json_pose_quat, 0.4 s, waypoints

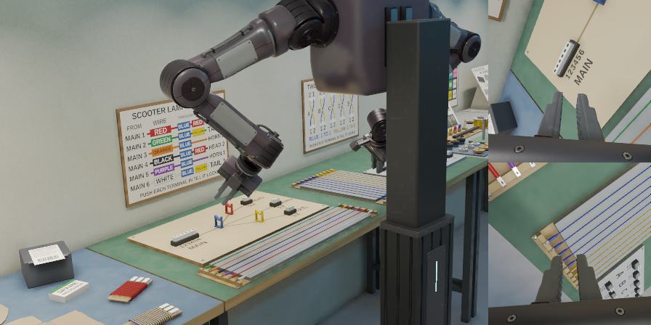R 272 -341 921, 36 -41 -84, 87 -18 46, 15. L 336 269 949, 65 18 -74, -61 -46 -65, 15. Base. Camera -939 1242 1442, 75 -62 -24, -65 -76 -5
{"right": {"position": [0.272, -0.341, 0.921], "rotation": [0.282, 0.769, 0.573, 0.024], "gripper": 0.015}, "left": {"position": [0.336, 0.269, 0.949], "rotation": [0.256, -0.813, 0.454, -0.258], "gripper": 0.015}, "base": [0.000, 0.000, 0.000]}

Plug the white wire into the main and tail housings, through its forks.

{"right": {"position": [0.250, -0.299, 0.884], "rotation": [0.295, 0.705, 0.639, -0.087]}, "left": {"position": [0.257, 0.310, 0.909], "rotation": [0.290, -0.795, 0.532, -0.029]}}
